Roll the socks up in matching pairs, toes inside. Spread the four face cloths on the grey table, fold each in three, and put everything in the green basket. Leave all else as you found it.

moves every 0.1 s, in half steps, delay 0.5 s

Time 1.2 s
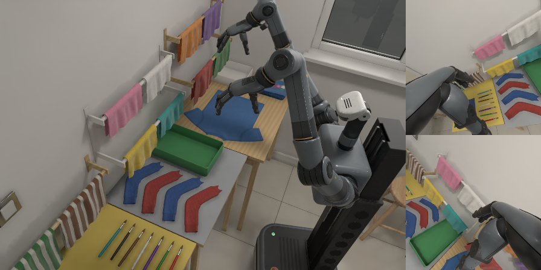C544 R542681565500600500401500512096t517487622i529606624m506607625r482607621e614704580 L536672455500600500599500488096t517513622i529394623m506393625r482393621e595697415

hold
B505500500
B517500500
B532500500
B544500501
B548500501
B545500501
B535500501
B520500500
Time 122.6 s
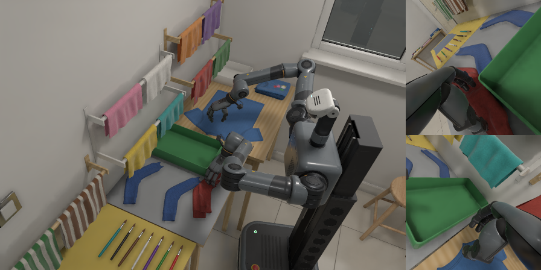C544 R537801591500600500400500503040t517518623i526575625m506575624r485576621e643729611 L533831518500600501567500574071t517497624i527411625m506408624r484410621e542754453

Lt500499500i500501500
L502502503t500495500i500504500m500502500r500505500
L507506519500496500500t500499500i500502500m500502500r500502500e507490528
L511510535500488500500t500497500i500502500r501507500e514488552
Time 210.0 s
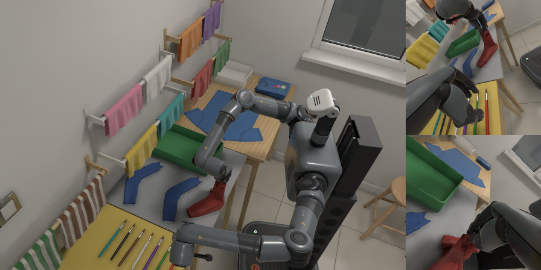C544 R537812496500600500551500586000t514546620i524554624m506557625r487550621e557733546 L498800398499600500507500400035t517478623i526427624m506427624r485427621e583741373

R500526523513494495500e501496474
R499524519515494494500e500504472
R500520512513494495500e498514476
R499516503511496496500e498516476
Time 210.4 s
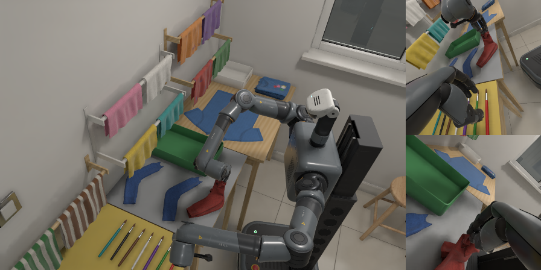C544 R537818502504600508542491590000t514546620i524553624m506557625r487550621e556735545 L498800398499600500507500400035t517478623i526427624m506427624r485427621e583741373

R497514495510498497500
R496512489507498496500
R495510484508498498500
R494508482510498497500
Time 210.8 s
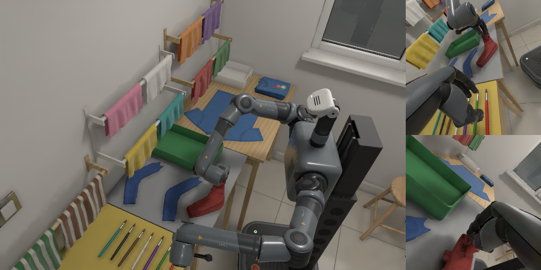C544 R537823507508598518538480591000t514546620i524553624m506557625r487550621e556736540 L498800397499600500507500400035t517478623i526427624m506427624r485427621e583741373

R494508482510498497500
R496512481
R496512481502498499500
R496512481
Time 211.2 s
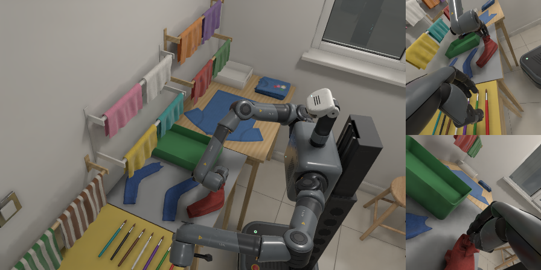C544 R536826505510596525536473589000t514546620i524553624m506557625r487550621e556740534 L498800398499600500507500400035t517478623i526427624m506427624r485427621e583741373

R496512481500498500500
R495512480
R496512481502498499500
R498508489
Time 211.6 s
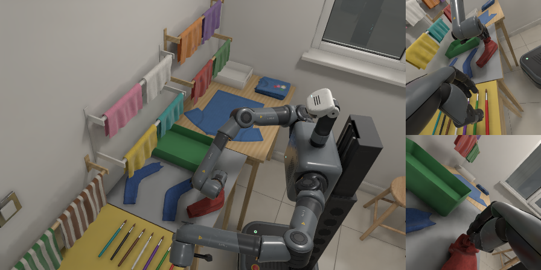C544 R535828501512595529534468588000t514546620i524553624m506557625r487550621e556745527 L498800397499600500507500400035t517478623i526427624m506427624r485427621e583741373

hold
hold
hold
hold
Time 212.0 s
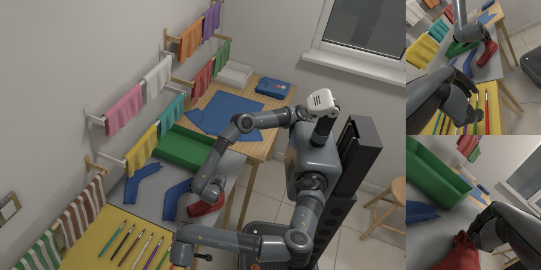C544 R534831497512594531533467589000t514546620i524553624m506557625r487550621e557749522 L498800398499600500507500400035t517478623i526427624m506427624r485427621e583741373

R499500498490500506500t507523488
R499502498478500510500t505516492i499488494m500492496r500502500
R500502500473502509500t504501499i500498498m500497498r499506500
R500502500471502510500t503491503i500504501m500501500r499508500
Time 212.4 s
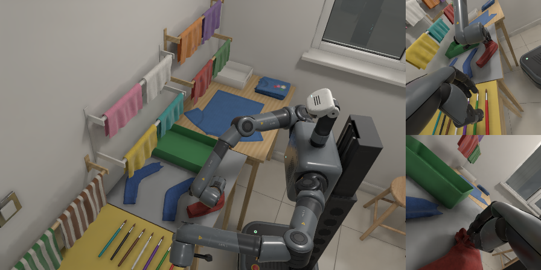C544 R534831496512594531533467589000t514546620i524553624m506557625r487550621e558750522 L498800398499600500507500400035t517478623i526427624m506427624r485427621e583741373

R500504500471500510500t503486504i501507501m500503500r499508500
R500504500474500511500t503487504
R498504497479502508500t501489501i501507500m500506500r499506500
R499506494484502505500t500498500i500501500m500503500r500502500
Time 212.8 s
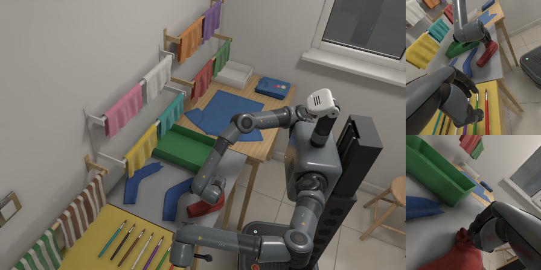C544 R534832496507598518535481592000t514546620i524554624m506558625r487551621e556745528 L498800397499600500507500400035t517478623i526427624m506427624r485427621e583741373

R499508494487500505500t499496499i500505499m500507499r499506500
R497510495487500505500t499500500i500501500m500504500r500503500
R498510497487500505500t500494500i501507500m500509500r499507500
R499508498489500504500i501506500m500507500
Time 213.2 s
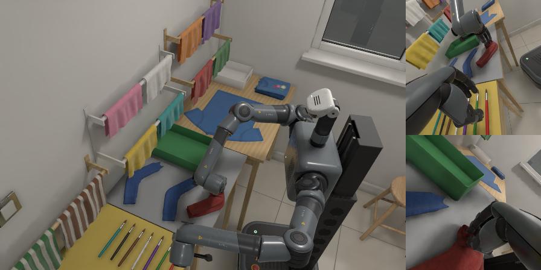C544 R533833494499600498536502593012t517532624i525561625m506561625r486560621e555741538 L498800398499600500507500400035t517478623i526427624m506427624r485427621e583741373

R500506500492500502500i501507500m500507501
hold
hold
Rm500502502
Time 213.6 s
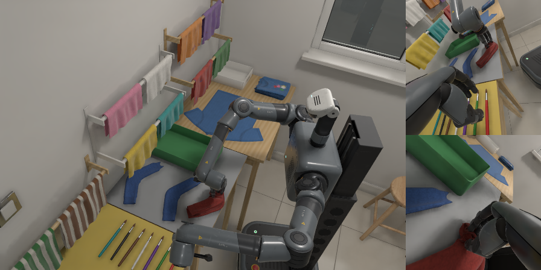C544 R533834493496599490536511593019t517529624i525564625m506566624r486564621e555740543 L498800397499600500507500400035t517478623i526427624m506427624r485427621e583741373

R500500500
R500496500498500501500t500505499i500501500m500502501r500498500
R500488500t500509498i500497499m500501500
R500480500498500501500t501513497i500494499m500498499
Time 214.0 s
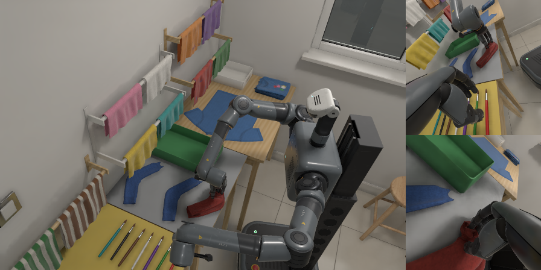C544 R533834493494599485535516592029t517525624i526570624m506571623r486568621e555740545 L498800397499600500507500400035t517478623i526427624m506427624r485427621e583741373

R500472500t500496500i500499500m500498500r500502500
R501466502498500501500t500497501i500502501m500500501r500500501
R501462502t499491502i500502501m500498501r500502500
R500462500r500501500
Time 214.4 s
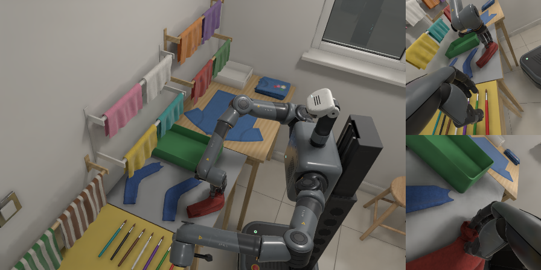C544 R533833493494599484535517592026t517529623i526570624m506572624r486567621e555739545 L498800398499600500507500400035t517478623i526427624m506427624r485427621e583741373

R500476500i500499500
hold
hold
hold
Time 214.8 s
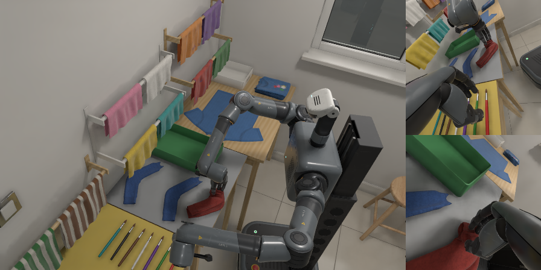C544 R533825493493598483535518592025t517528623i526569625m506570625r486568621e556735548 L498800398499600500507500400035t517478623i526427624m506427624r485427621e583741373

hold
R505488516503488498500t500499500 Lt500501500r500499500
R509476532506476499500 L502500503t500502500i500499500m500499500
R510472541509472499500e514462517 L504498507
R511474540511470498500t500499500i500501500m500501500r500501500 L505498509i500498500r500499500
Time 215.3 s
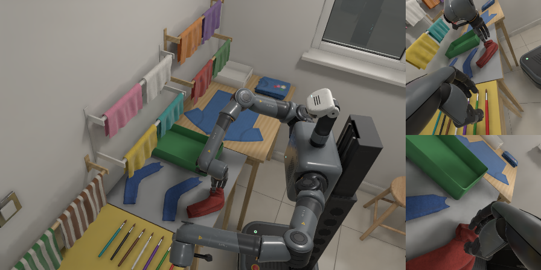C544 R533823493493598483535518592026t517526624i526569625m506569625r485569621e557733548 L498800398499600500507500400035t517478623i526427624m506427624r485427621e583741373

R511476540511470498500 L506498510m500499500
R511478540511472498500 L505500513t500501500m500499500r500498500
R510478541511472498500 L506500515m500499500r500499500
R511480542511472498500r500501500 L508500518t500502500i500499500m500498500r500498500
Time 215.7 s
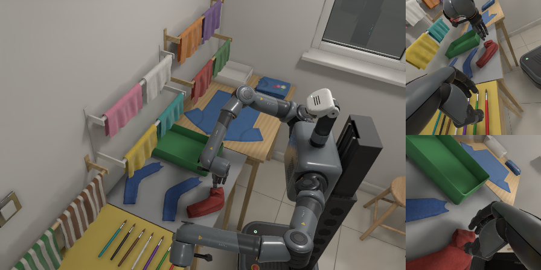C544 R535818500497599487519513597027t516525624i526569625m506569625r485569621e559728551 L498800398499600500507500400037t517480623i526427624m506426624r485426621e583741373

R511484542509472499500 L511502524498504501500m500499500r500499500
R512486544509472499500t500498500i500501500m500501500r500501500 L513504530497510499500t500502500i500498500m500498500r500499500
R512486544507472500500r500501500 L517504541497512499500m500499500r500499500
R511488547503470501500i500502500m500502500r500501500 L519508553497512499500t500502500m500499500
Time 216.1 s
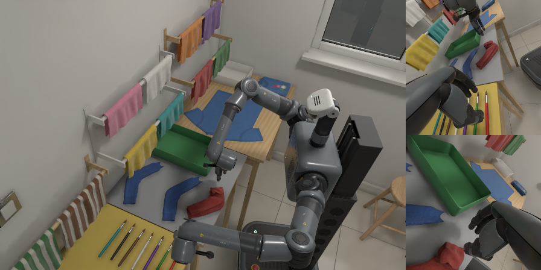C544 R537814508499600494499506600029t516524624i526570625m506570625r485570621e562721556 L499800401499600500507500400039t517481623i526425624m506425624r485425621e584740372

R512488549500470500500r500501500 L524510565496512500500m500499500r500499500
R512490549500470500500t500498500i500502500m500502500r500502500 L528512572497512502500i500499500r500498500
R512490549502470499500 L529512578498512501500m500499500
R512490549502472499500i500502500m500502500r500502500 L531514581497510499500t500502500i500498500m500498500e490496506
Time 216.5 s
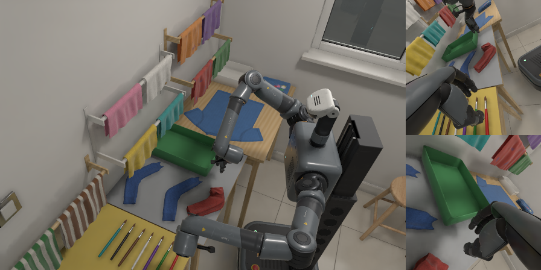C544 R539810519500600500474500597031t516523624i526570625m506570625r485571621e567716563 L503801409499600498500498400042t517482623i526424624m506424624r485424621e585740372

R512492549500472500500i500501500 L530516584497510499500r500499500e486494508
R511492551500470500500t501498500i500501500r500501500 L532518588498512501500i500498500r500499500
R509492552500470500500i500501500m500501500r500501500e563496561 L534518587497512502500
R508494551500470500500t500498500i500502500m500502500r500502500e568502562 L533516585497512499500t500501500m500499500r500498500
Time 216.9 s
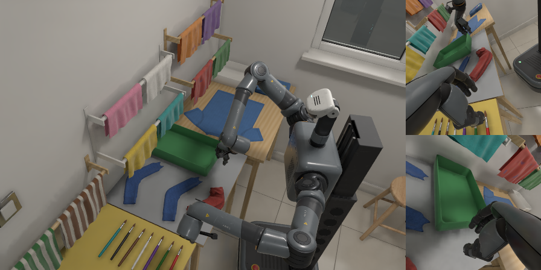C544 R542808528500600500455500589034t516522624i526572625m506572625r485573621e575712576 L508804423499600495492495400044t517484623i526423624m506423625r485422621e584740372

R510496550500470500500m500501500e575512561 L529516578497512499500
R508498551500472500500t500499500i500501500r500501500 L528516576498512501500
R504498551500478500500 L528514572497508502500
R501500550500486500500 L526514568495506503500
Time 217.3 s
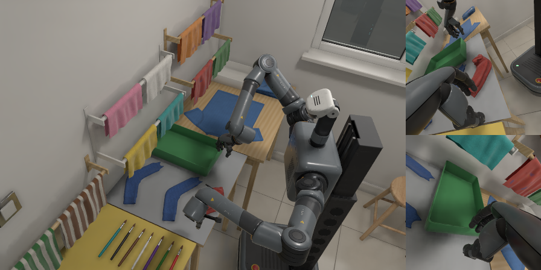C544 R544806539500600500436500577037t517520624i526574625m506574625r485574621e587711590 L515808442498600493484492402048t516485623i526421624m506421625r485421621e580740374

R499500549500490500500 L525516567495506503500
R497500546500490500500 L525516567497504502500
R498500529 L525516567496504500500
R502502511 L526516566494506501500t500501500i500499500m500499500
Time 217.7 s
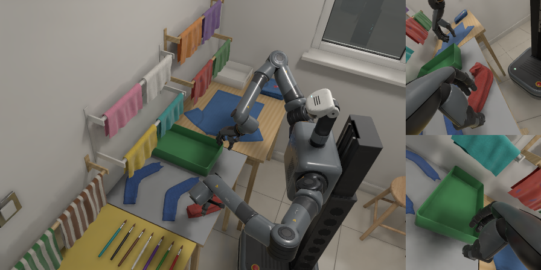C544 R545806550500600500421500562039t517519624i526575625m506575625r485575621e605715603 L521811459497599490476490404049t516486623i527421624m506420625r484420621e572742378

L524518562495506503500e462504538
L523518563497504502500
L524516565497504502500
L525518564495504503500
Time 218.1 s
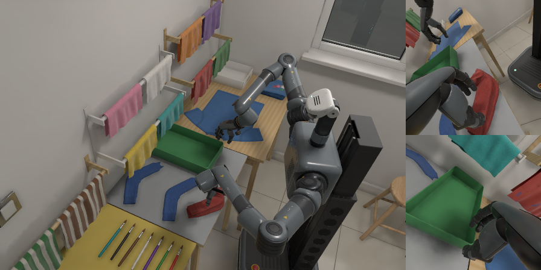C544 R545806560500600499417500556039t517519624i526575625m506575625r485575621e617722610 L527815476495599485472484405049t516486623i527421624m506420625r484420621e564745385

L525518564495506503500
L522516559497506502500
L514510536498502501500
hold
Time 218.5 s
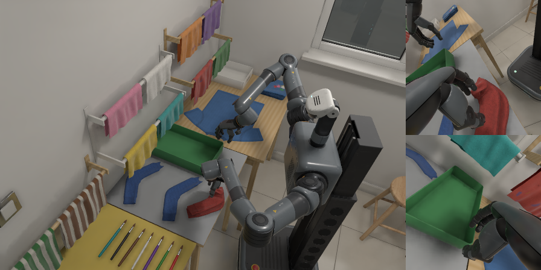C544 R545806560500600500417500556039t517519624i526575625m506575625r485575621e617722610 L532819490493598481469480407050t516487623i527420624m506419625r484420621e555747394

hold
hold
L500500500
hold
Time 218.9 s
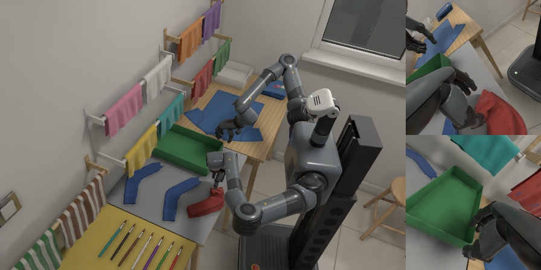C544 R545806560500600500417500556039t517519624i526575625m506575625r485575621e617722610 L536822500492597478466477409050t516487623i527420624m506419625r484420621e548750404

L503504501494498501500m500501500
L505510501486492504500
L505514501482488506500t500499500i500501500r500501500e488488528
L506516503482488506500e488488528
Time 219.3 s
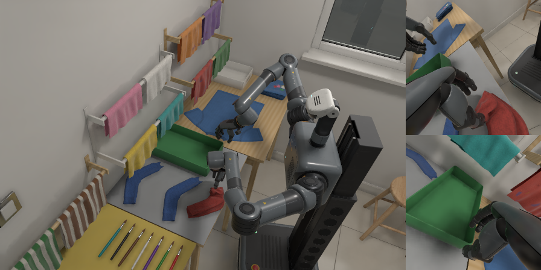C544 R545806560500600500417500556039t517519624i526575625m506575625r485575621e617722610 L536822500492597479466477409050t516487623i527420624m506419625r484420621e548750404

Re501504502 L506516503481488507500t501497500e487492533
L505516501480488505500t500499500m500501500
L504516502480488505500t500498500i500501500r500501500
L502516503481488507500t500494500i500504500m500502500
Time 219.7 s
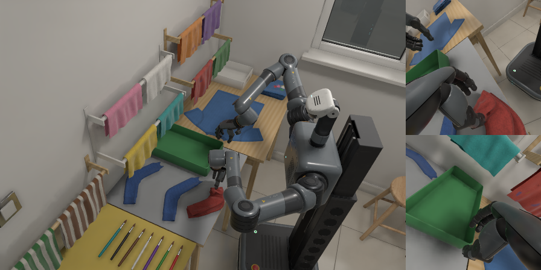C544 R545806560500600500417500556039t517519624i526575625m506575625r485575621e617722610 L536824500491595470472469409050t516487623i527420624m506420625r484420621e547749408

L501516502487490505500t500499500i500501500m500501500r500501500
L502518499494496501500t501495500i500503500m500502500r500501500
L502518499t500502500i500500501m500501500r500501500
L500518500498500501500r500501500
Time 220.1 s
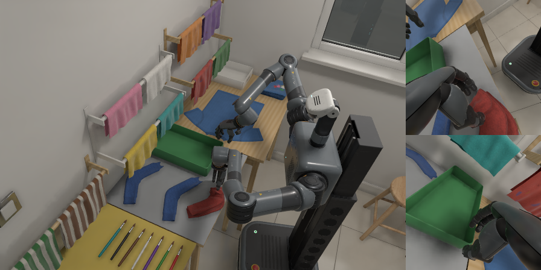C544 R545806560500600500417500556039t517519624i526575625m506575625r485575621e617723610 L538828500491588453483452414047t517485623i526421624m506421625r485421621e544748416

L499516498r500502500
L499514498i500500499r500501500
L501510497500502500500t500500501i500502499r500505500
L501508497t501493500i500506499m500502500r501507500
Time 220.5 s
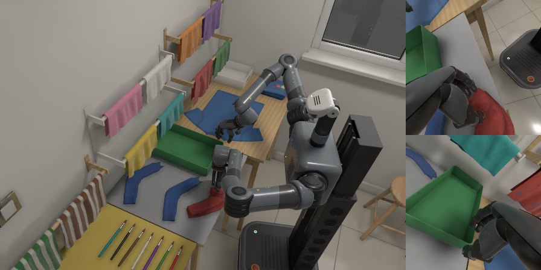C544 R545806560500600500417500556039t517519624i526575625m506575625r485575621e617723610 L538832500491585449486448416042t517482623i526423625m506423625r485422621e543749420

L500506496t500498500i500502500r500502500
L499506494t500495500i500504500m500505500r500503500
L499506491t500496500i500503500m500504500r500504500
L499506491500502500500i500503500m500504500
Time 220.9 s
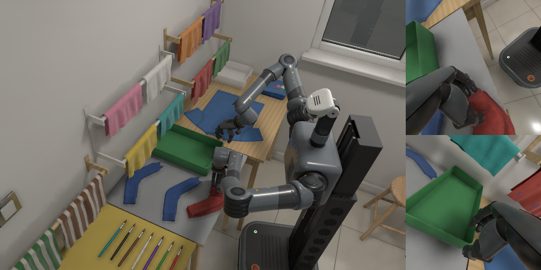C544 R545806560500600500417500556039t517519624i526575625m506575625r485575621e617723610 L537834499491585448486447416043t517483623i526424624m506423625r485423621e542750420

L499506491t500496500i500503501m500504501r500505500
L499506491t500496500i500503501m500504501r500504500
L499506491497500499500t500496500i500503501m500504501r500505500
L498506492493500500500t500496500i500504500m500505500r500504500
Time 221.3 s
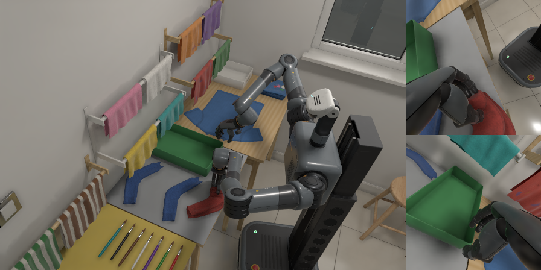C544 R545806560500600500417500556039t517519624i526575625m506575625r485575621e617723610 L537835498490585448486448416031t517478624i526431624m506429624r485430621e543751419

L499506494491498501500t500496500i500505500m500505500r500505500
L499508494491498501500t500495500i500505500m500505500
L498506492491498501500t500495500i500505500m500504500r500505500
L499506491492498502500t500495500m500503501
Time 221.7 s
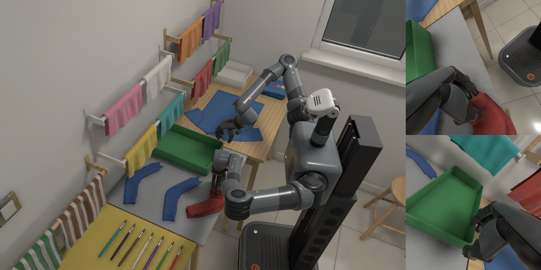C544 R545806560500600500417500556039t517519624i526575625m506575625r485575621e617723610 L537836497490585448485447417022t517473624i525435625m506434625r486435621e543751418

L499506494492498502500t500495500i499506500m500504501r500505500
L500506496489498502500t500494500m500503501r500505500
Lt500494500i499506500m500504501r500505500
Lt500492499i499507499m500505500r500505500
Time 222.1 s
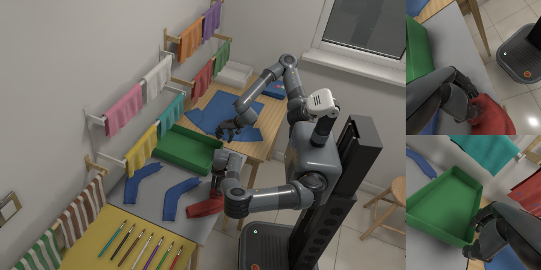C544 R545806560500600500417500556039t517519624i526575625m506575625r485575621e617723610 L537836496490582444486443419012t517469624i525440625m506441624r486440621e542751421

L501502497497500499500t500496499i499507499m500505500r500505500
Lt501491498m500502499r501506500
Lt502477493i499512496m500506497
Lt504465486i499518492m500509495
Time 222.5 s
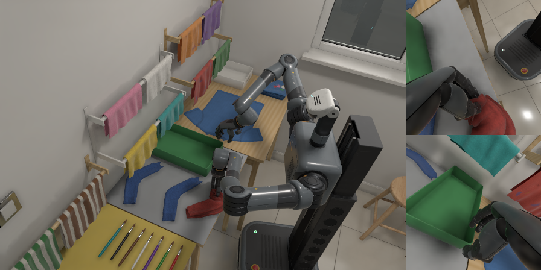C544 R545806560500600500417500556039t517519624i526575625m506575625r485575621e617723610 L537837495489579439488438422005t517467625i524444625m506446625r487445621e542751423

Lt505459481i498521490m500511494
Li498521490m500512494
hold
hold
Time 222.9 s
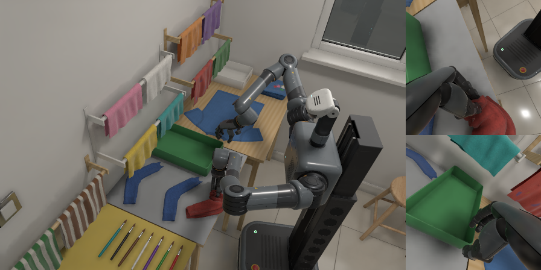C544 R545806560500600500417500556039t517519624i526575625m506575625r485575621e617723610 L537837495490578438488437423002t516466625i524448625m506448625r487452621e542751423

Li498521490
hold
L499498498508502498500m500513493
L499490494517506497500
L499486491523508496500e514492448
L501486490525508495500e516492452
L499486491525506495500
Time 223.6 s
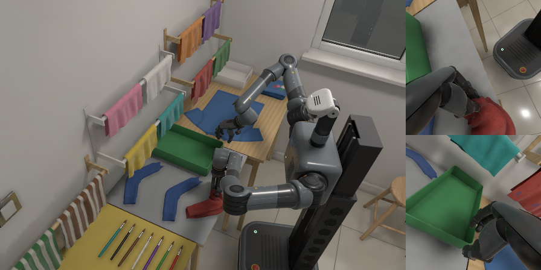C544 R545806560500600500417500556039t517519624i526575625m506575625r485575621e617723610 L537837495490578438488437423000t515465625i524448625m506447626r487453621e542751423

L499488491524506493500
L498488492524508493500
L497490490525510490500
L498488489526512489500
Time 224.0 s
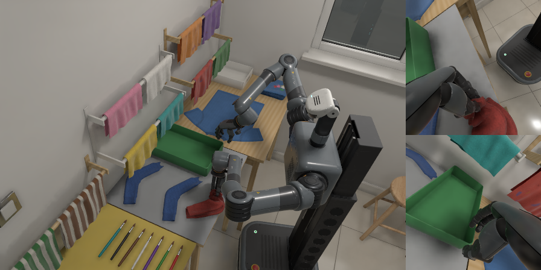C544 R545806560500600500417500556039t517519624i526575625m506575625r485575621e617723610 L537834494489588454482453414000t515464625i524448625m506447626r487453621e544749414

L498490489526512489500
L498490492526510489500
L498490492526510489500
L497490490525512488500i498522490
